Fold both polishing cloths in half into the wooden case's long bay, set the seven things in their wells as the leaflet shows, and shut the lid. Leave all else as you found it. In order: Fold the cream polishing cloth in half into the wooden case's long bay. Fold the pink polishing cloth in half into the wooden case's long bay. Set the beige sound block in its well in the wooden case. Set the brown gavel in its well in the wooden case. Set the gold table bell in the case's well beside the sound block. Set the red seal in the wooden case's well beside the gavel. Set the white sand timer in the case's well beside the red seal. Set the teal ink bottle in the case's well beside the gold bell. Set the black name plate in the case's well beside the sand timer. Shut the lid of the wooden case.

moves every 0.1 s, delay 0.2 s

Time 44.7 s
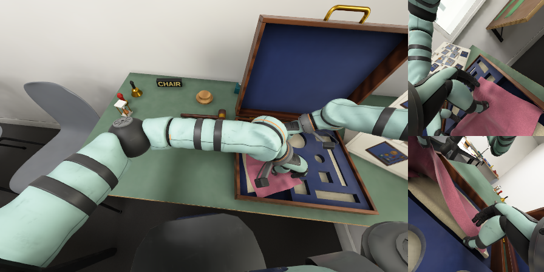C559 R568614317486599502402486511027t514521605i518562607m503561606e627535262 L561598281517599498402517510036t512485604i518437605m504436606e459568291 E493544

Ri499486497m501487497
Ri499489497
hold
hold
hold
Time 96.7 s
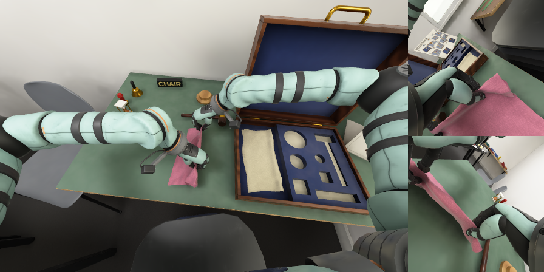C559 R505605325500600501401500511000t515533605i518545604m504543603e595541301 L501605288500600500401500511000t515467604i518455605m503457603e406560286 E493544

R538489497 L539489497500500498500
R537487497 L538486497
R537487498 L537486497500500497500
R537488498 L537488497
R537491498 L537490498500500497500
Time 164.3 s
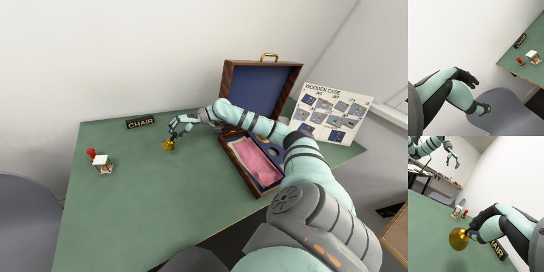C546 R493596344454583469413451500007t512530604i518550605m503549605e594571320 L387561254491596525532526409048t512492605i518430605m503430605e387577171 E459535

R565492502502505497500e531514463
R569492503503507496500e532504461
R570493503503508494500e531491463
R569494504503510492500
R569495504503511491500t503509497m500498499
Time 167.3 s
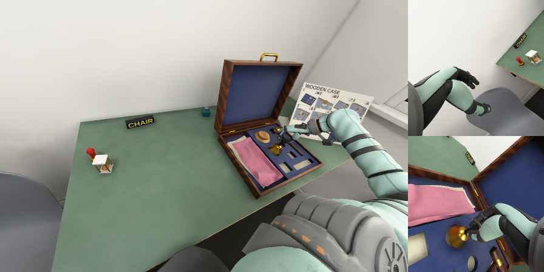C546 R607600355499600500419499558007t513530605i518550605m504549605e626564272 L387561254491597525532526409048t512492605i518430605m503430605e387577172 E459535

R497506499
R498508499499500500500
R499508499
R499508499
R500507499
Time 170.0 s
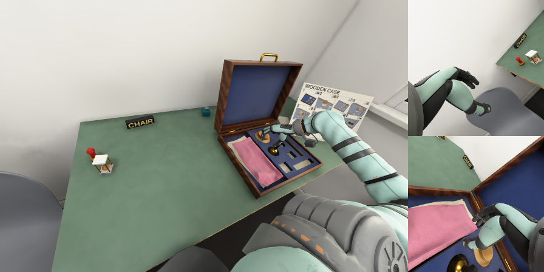C545 R582601352497600504422495563042t512512605i518566605m504566605e626566269 L387561254491597525532526409048t512492605i518430605m503430605e387577172 E459535

R433512493502505503500
R432511495502505503500e490508535
R432509497502505504500e483516542
R433507499501505504500e476517549
R432505501500506503500e468514557
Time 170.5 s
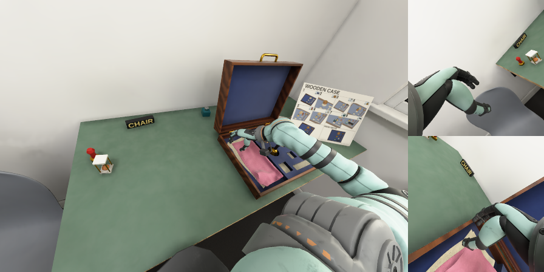C545 R546608349493599509429489569042t512512605i518566605m504566605e621571284 L387561254491597525532526409048t512492605i518430605m503430605e387577172 E459535

R432503502500507503500e459514559
R432500501499507502500e450518557
R432498500499508502500e439526551
R433496499499508502500e431531542
R432494497498509501500e423531534
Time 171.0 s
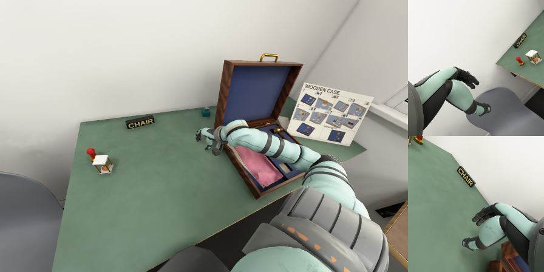C545 R509611349490599509439487578042t512512605i518566605m504566605e597581314 L387561254491597525532526409048t512492605i518430605m503430605e387577172 E459535

R431492494498509500500
R432490489498509500500
R432490486498509499500
R433489484498510498500
R435489482498510498500
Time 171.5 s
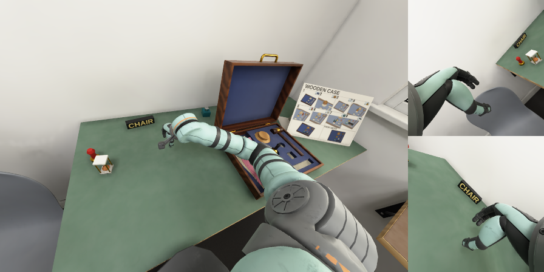C545 R472609346491599507453490588042t512512605i518566605m504566605e553593326 L387561254491597525532526409048t512492605i518430605m503430605e387577172 E459535

R436489480498510498500
R436489479498510498500
R438490478498511498500
R442492478498510498500
R451494481498508499500
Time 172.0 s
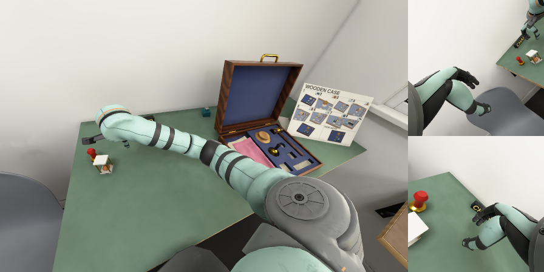C545 R437604337497600503471496596042t512512605i518566605m504566605e510588318 L387561254491597525532526409048t512492605i518430605m503430605e388577172 E459535

R462497484499507499500
R476501489499505500500
R487503495
hold
R501500499500500500500
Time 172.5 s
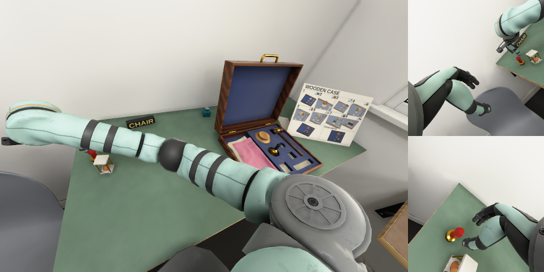C545 R415603329501600500484500599042t512512605i518566605m504566605e492578307 L387561254491597525532526409048t512492605i518430605m503430605e388577172 E459535

R502499499
hold
hold
hold
hold
R503498500
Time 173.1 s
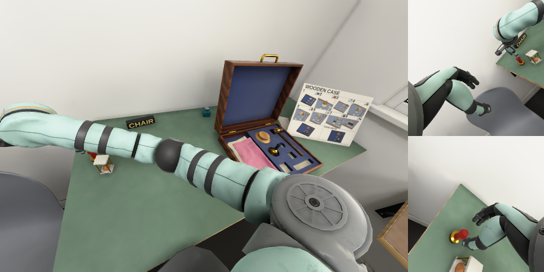C545 R414604328500600500484500599042t512512605i518566605m504566605e491577307 L387561254491597525532526409048t512492605i518430605m503430605e388577172 E459535

hold
R502499500
hold
hold
hold
hold
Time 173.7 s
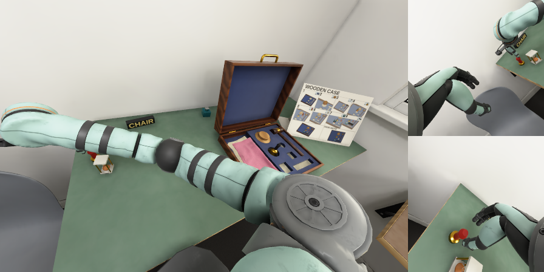C545 R414604328500600500484500599042t512512605i518566605m504566605e491578307 L387561254491596525532526409048t512492605i518430605m503430605e388577172 E459535

hold
R503508500e502500503
R503518500
R503522500
R502520500
R502515500500500501500
R502511500
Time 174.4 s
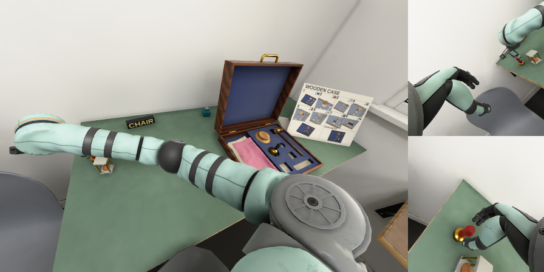C545 R415613329501600500484500599042t512512605i518566605m504566605e493580307 L387561254491597525532526409048t512492605i518430605m503430605e388577172 E459535

R502505500
hold
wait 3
Rt500507500i500494500m500494500
Rt500513500i500489500m500489500
Rt500513500i500488500m500488500
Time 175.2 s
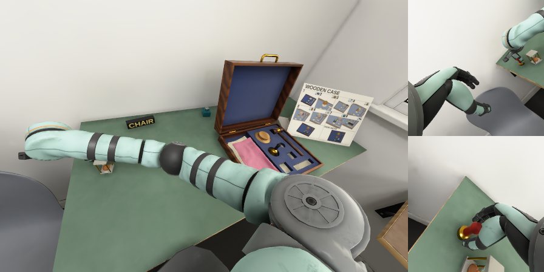C545 R415616329500600500484500599039t512513605i518565605m504565605e494582307 L387561254491596525532526409048t512492605i518430605m503430605e388577172 E459535

Rt500512500i500488500m500488500
Rt501504499i500497499m500499499
Rt501506498i499496498m500500499
Rt501509497i499495498m500500499
Rt501508497
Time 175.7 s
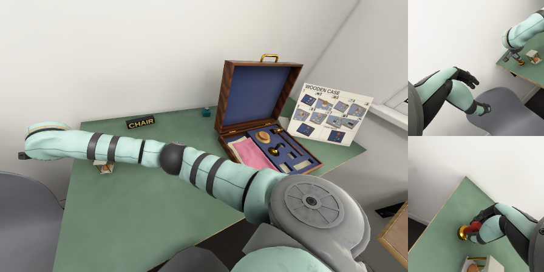C545 R415616329500600500484500599015t513526604i518553605m504554605e494582307 L387561254491596525532526409048t512492605i518430605m503430605e388577172 E459535

R502498499t501508497i500493498m500497499
Rt501507498i500492498
hold
hold
R501489500t501508498m500499500
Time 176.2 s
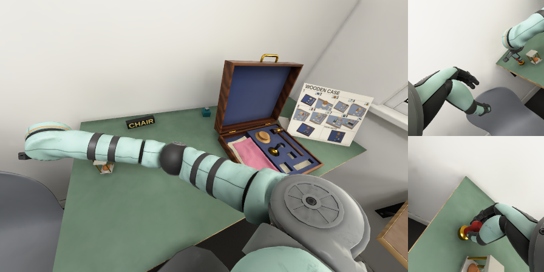C545 R415616329500600500484500599012t512528604i518553605m504552604e494582307 L387561254491596525532526409048t512492605i518430605m503430605e388577172 E459535

R503479500
R510475503
R520476508500499500500
R537482514501497501500e529513522
R552489520501496502500e545521527
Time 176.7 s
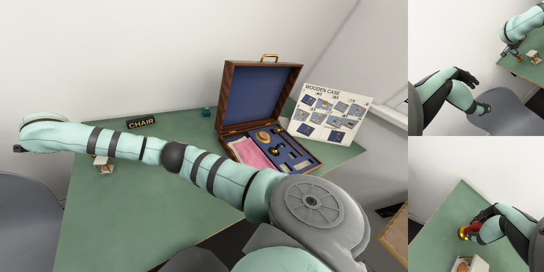C545 R419607330499600500483500599012t512528604i518552605m504552604e496582310 L387561254491596525532526409048t512492605i518430605m503430605e388577172 E459535

R561494523501495502500e553524525
R564497523502495501500e558521522
R565500522502496501500e561515519
R565500522501497501500i499492498m500498500e564510516
R566500521501497500500e566505512
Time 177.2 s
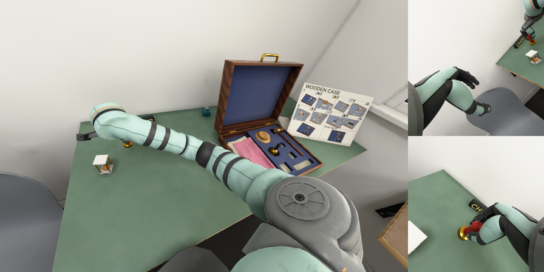C545 R450604342495600503475495597012t512528604i518552605m504552604e526593322 L387561254491596525532526409048t512492605i518430605m503430605e388577171 E459535

R566500519501497500500
R567498517501498501500
R568497515501498500500
R567496513501499500500
R567494511501500500500
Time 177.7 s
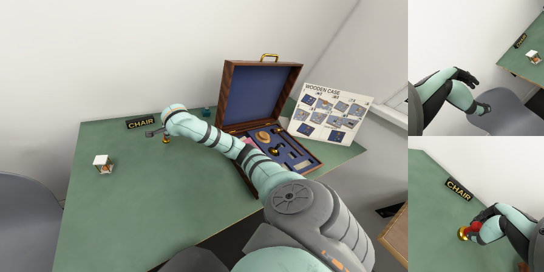C545 R485604352492600505470492595012t512527604i518552606m504551605e564593324 L387561254491596525532526409048t512492605i518430605m503430605e387577172 E459535

R567493509501501499500
R567493508501502499500e558487470
R566493507501502499500e551493464
R564493505500502498500e542496462
R562493505500503498500e534500461
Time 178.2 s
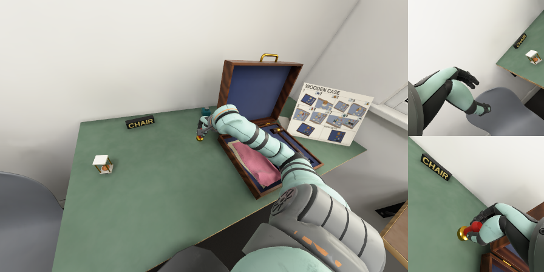C546 R520601357492599508471491595012t512527604i518552606m504551605e598586310 L387561254491596525532526409048t512492605i518430605m503430605e387577172 E459535

R560494505500503498500
R561496505500503498500
R564496506499503498500t502509498m500498499
R566497507499503498500e513505467
R567498507499503498500e508506472
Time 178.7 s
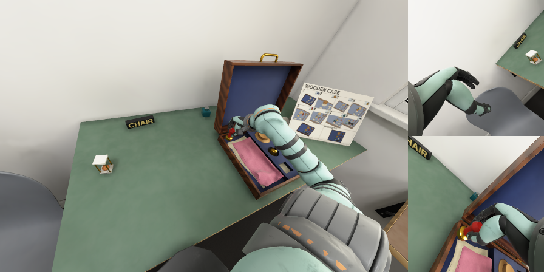C545 R554599360495600507475492596012t512527604i518552606m504551605e612587289 L387561254491596525532526409048t512492605i518430605m503430605e387577172 E459535

R568500507498503499500e507503477
R568501508498503499500e506500483
R568501509498503498500e504498489
R568502509498503498500e503497495
R566504508498503498500e502496500
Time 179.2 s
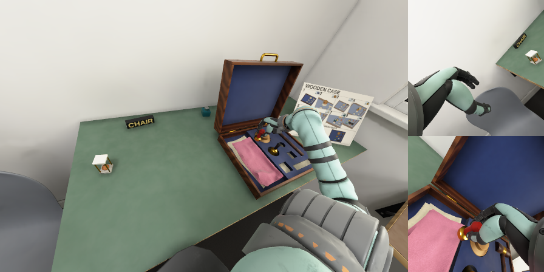C545 R590599364497600504479496598012t512527604i518552606m504551604e616589277 L387561254491597525532526409048t512492605i518430605m503430605e387577172 E459535

R562506508498503498500e501496504
R553506507499503498500
R542507505499502498500
R528507503
R515506501500501499500
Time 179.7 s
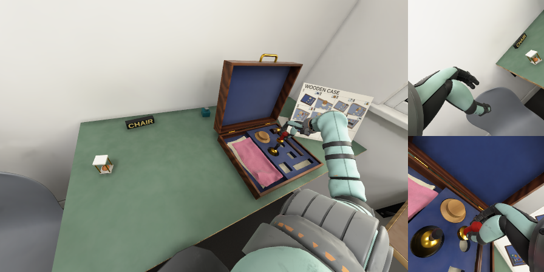C545 R620603369499600500483500599012t512527604i518552606m504551604e616586279 L386561254491597525532526409048t512492605i518430605m503430605e387578172 E459535

R506503500
R502500499
hold
hold
hold
hold
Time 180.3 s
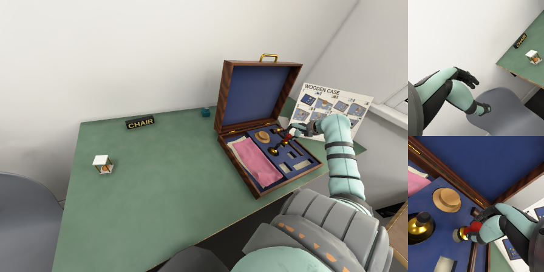C545 R624605369500600500484500599012t512527604i518552606m504551604e616587280 L386561254491597525532526409048t512492605i518430605m503430605e387578172 E459535

R499497499
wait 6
R499502498501500501500
R499506497501500502500
R500508497
R500508498501500501500
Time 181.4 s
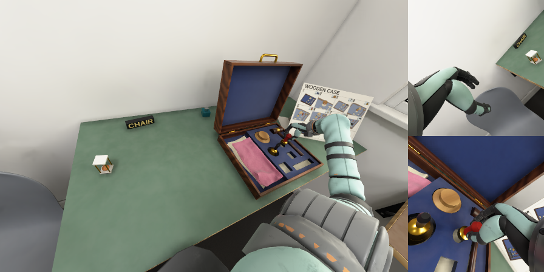C545 R623606369499600501484499599012t512527604i518552606m504551604e615588279 L386561254491597525532526409048t512492605i518430605m503430605e387578172 E459535

R500507499
R500507499
R500506499
R500504499i500492497m500497498
R500501499
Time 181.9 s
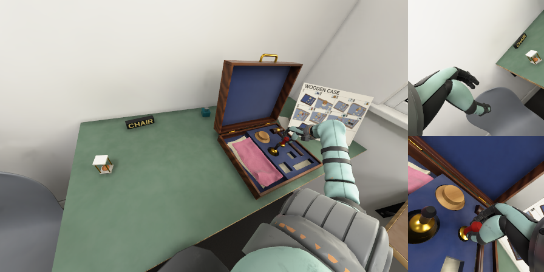C545 R623612369497600502484498599012t512527604i518552606m504551604e614591278 L386561254491597525532526409048t512492605i518430605m503430605e387578172 E459535

hold
hold
Rt501504499i500496499m500499500
Rt500501500i499500500m500500501
R501498499t500499500i500501500m500501500
R501497499t500498500i500502500m500502500
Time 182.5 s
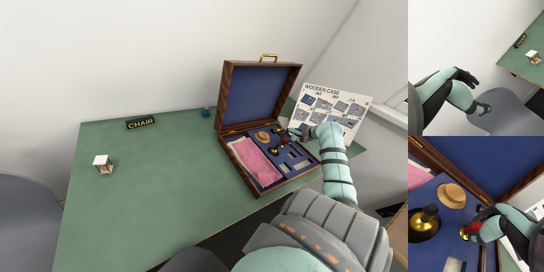C545 R623612369497600502484498599013t512526605i518553605m503550604e614591279 L386561254491597525532526409048t512492605i518430605m503430605e387578172 E459535

Rt500498500i500502500m500503500
R500497499t500497500i500503500m500503500
Rt500492500i500508500m500509501
R500495499t501487500i500513500m500515501
R500488499t501483500i500516500m500518501e501497503
R500480499
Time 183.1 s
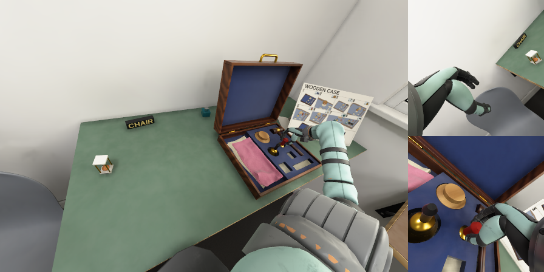C545 R623612369498600502484498599031t512518605i518562606m503561605e614591279 L386561254491597525532526409048t512492605i518430605m503430605e387578172 E459535

R499474499
R497471498
R487476496500497500500m500501500
R474484495500494500500
R459491493500490500500e500502498
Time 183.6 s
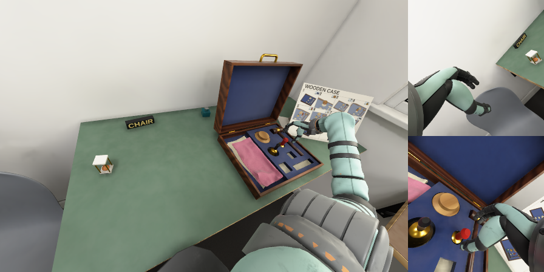C545 R621600368498600502482498598056t513505605i518573605m503573605e617585279 L386561254491597525532526409048t512492605i518430605m503430605e387578172 E459535

R446494491500486500500e498505499
R438496489500485500500e498504501
R435498488500484500500e498502503
R435500487500484501500e496502508
R435500487500484501500e495502512
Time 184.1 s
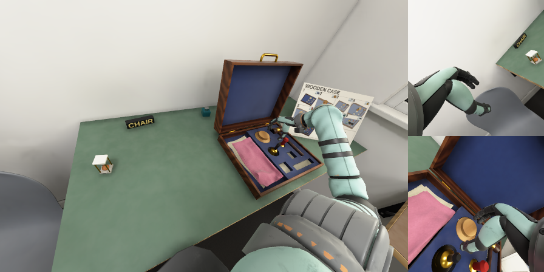C546 R592597364499600501459498591056t513505605i518573605m503573605e617585279 L387561254491597525532526409048t512492605i518430605m503430605e387577172 E459535

R435500487500484501500e493502516
R434501487500483501500e492501520
R435501487500483502500e490500524
R436502486500484502500e487501527
R436502485500484501500e484500530
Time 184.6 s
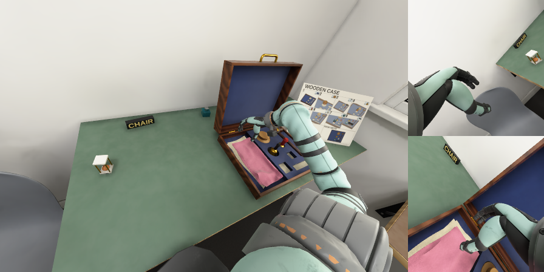C545 R556598357498600501434498575056t513505605i518573605m503573605e613586288 L387561254491597525532526409048t512492605i518430605m503430605e387577172 E459535

R436502484500483501500e481499533
R436501483500483502500e477499535
R436501482500484502500e473500536
R436501482500484502500e467500537
R437500481500484502500e461502536
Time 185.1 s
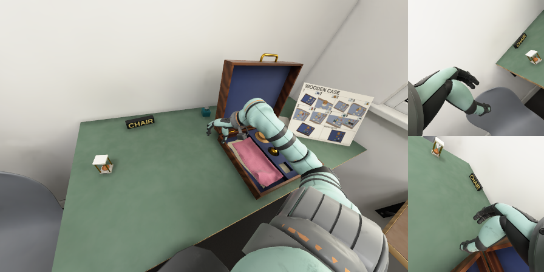C545 R522600349498600500415498552056t513505605i518573605m503573605e603585306 L387561254491597525532526409048t512492605i518430605m503430605e387577172 E459535

R437498480500484502500e455504535
R437497479500485501500e448507532
R437497479500485501500e442508529
R436495479501485501500e438508524
R436494478501486501500e435506518
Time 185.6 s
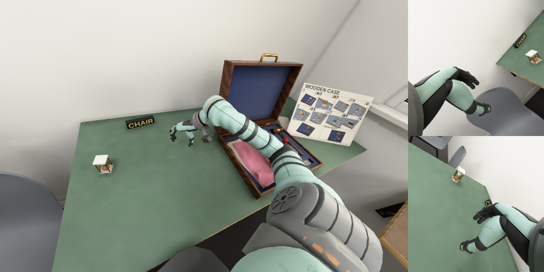C545 R488601338497600499403498525056t513505605i518573605m503573605e578586324 L387561254491597525532526409048t512492605i518430605m503430605e387577172 E459535

R437493478500486500500e433503512
R437494477500486500500e432502507
R437494477501487500500e433499501
R439494478501488500500e435496496
R443494479501488500500e440494491
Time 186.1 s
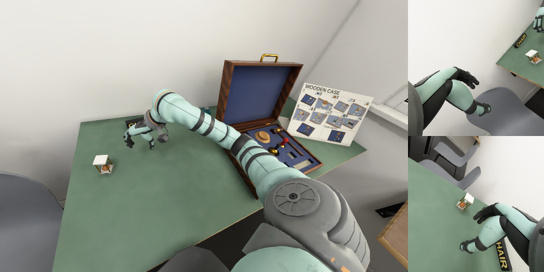C545 R453599327499600499400499500056t513505605i518573605m503573605e543587330 L387561254491597525532526409048t512492605i518430605m503430605e387577172 E459535

R451496482501489500500
R461498486501492501500
R475501490501495501500
R486502494501497501500
hold
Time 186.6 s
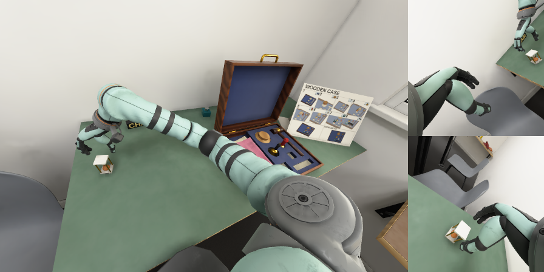C545 R430598319501600500401501483056t513505605i518573605m503573605e519583326 L387561254491597525532526409048t512492605i518430605m503430605e388577172 E459535

R499499499
hold
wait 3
R502499501
R503499501
hold
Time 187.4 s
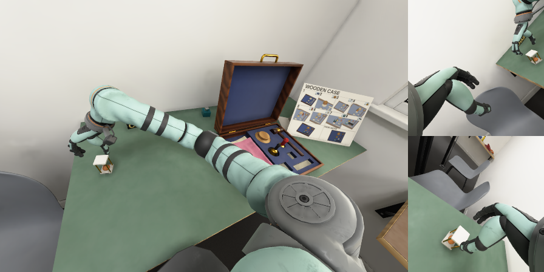C545 R428599318500600500402500482056t513505605i518573605m503573605e517584325 L387561254491596525532526409048t512492605i518430605m503430605e388577172 E459535

hold
hold
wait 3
R502506501500499500500
R503514501
R503517500
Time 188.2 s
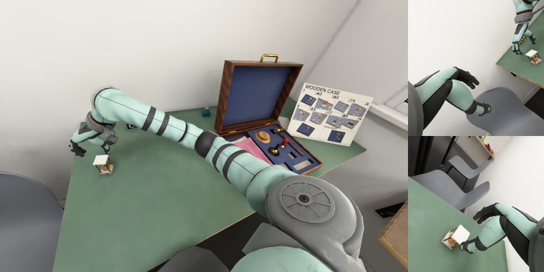C545 R428600318500600500402500481056t513505605i518573605m503573605e518584325 L387561254491596525532526409048t512492605i518430605m503430605e388577172 E459535

R503516500
R502512500
R501508499
R501503499
hold
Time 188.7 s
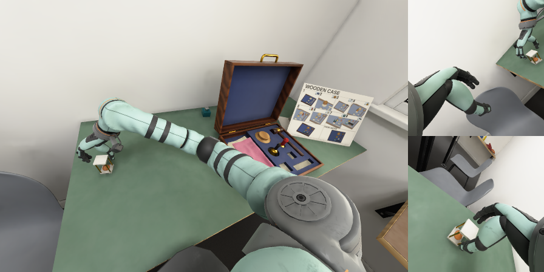C545 R429609318500600500402500481056t513505605i518573605m503573605e520589323 L387561254491596525532526409048t512492605i518430605m503430605e388577172 E459535

hold
Rt500502500i499498500m500497500
Rt500508500i499492500m500492500
Rt500511500i500488500m500488500
Rt500511500i500488500m500488500
Rt500509500i500495500m500495500
Rt500499500i500496500m500496500
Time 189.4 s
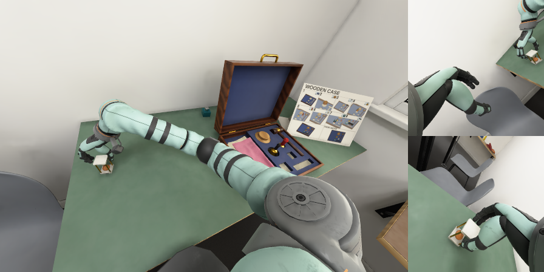C545 R429609318500600500402500481038t513513605i518564606m503564605e520589323 L387561254491596525532526409048t512492605i518430605m503430605e388577172 E459535

Rt500508499i500493499m500497499
Rt501518496i500487497m500494498
Rt502528492i499484495m500492497
Rt502526492
Rt503527492i499482495m501489497
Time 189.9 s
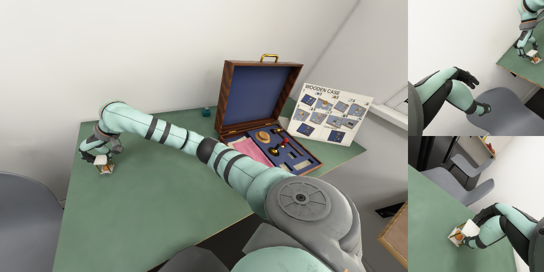C545 R429609318500600500402500481031t513516605i518559606m503560605e520589323 L387561254491597525532526409048t512492605i518430605m503430605e388577172 E459535

Rt502525492m501490497
Rt502524493i500483495
R502497500t501519495i500486496m500492498
R501489500t501517496i500488497m500493498
R503481500t501516497i500490498m500494499
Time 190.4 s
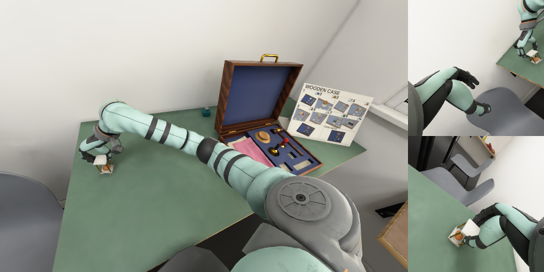C545 R429609318500600500402500481031t513516605i518559606m504559605e520589323 L387561254491596525532526409048t512492605i518430605m503430605e388577172 E459535

R511479503t501515497
R522482507500502501500t501514498i499491498e515499508
R539487511499505502500t501513498m500495499
R555493515499507501500i499492498m500495498
R564496517499507501500
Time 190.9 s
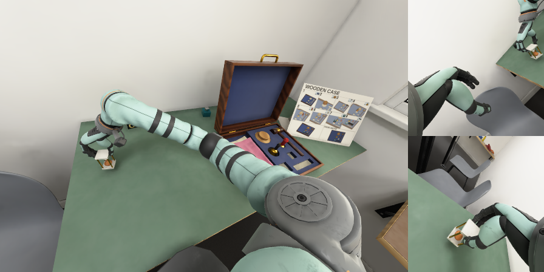C545 R435600320499600500401499483031t513515605i518559606m503559606e528587327 L387561254491596525532526409048t512492605i518430605m503430605e388577172 E459535

R567498517499508501500t501512497e566505503
R568499516499509501500t501513498e567503496
R569500514499509500500t501515497i500491498e569499491
R569499512499509500500t502520495i500488497m500494498e570494486
R569499511499509500500t502522495m500493498e569491479
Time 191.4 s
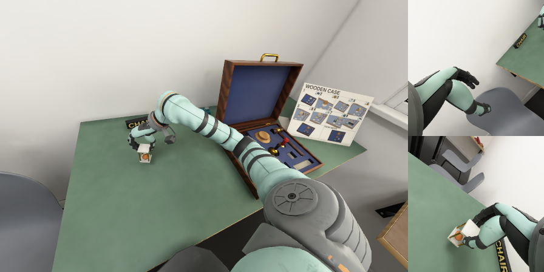C545 R470599329495600500400495499032t513515605i517559606m503559605e564589327 L387561254491596525532526409048t512492605i518430605m503430605e387577172 E459535

R569497508499510500500i500487496e566490471
R570495505499511500500t501520495e562490464
R569494502499511499500e556492458
R569493501499511498500t501519496i499489497e548495454
R569491500499512498500e542497450
